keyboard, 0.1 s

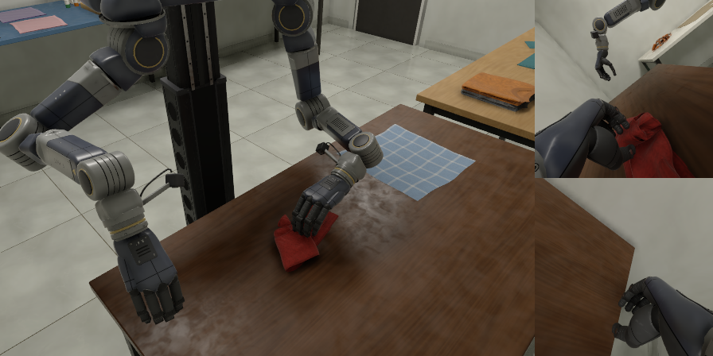R -182 583 441, 0 100 0, 59 0 -80, 28, tips 15 25 124, 21 69 125, 4 68 125, -12 69 122, -28 71 109. L 79 662 707, -33 90 -30, 66 44 61, 27, tips 15 -26 124, 21 -69 126, 4 -67 125, -13 -66 122, -28 -67 110. Base. Camera 835, -1 59 81, 100 1 0

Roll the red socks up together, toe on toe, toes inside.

L> d3 r3 w4 i2 l2
